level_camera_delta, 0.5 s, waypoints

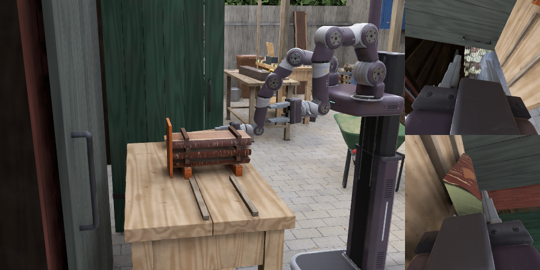R 80 566 2110, -99 6 -16, -6 -100 -1, 36. L 270 338 1546, -94 6 -35, 5 100 3, 46. Base. Camera 630, 0 26 96, 100 0 0

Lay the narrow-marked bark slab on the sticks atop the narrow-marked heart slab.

R521406429499500506465 L502500499500500500500 B500500500
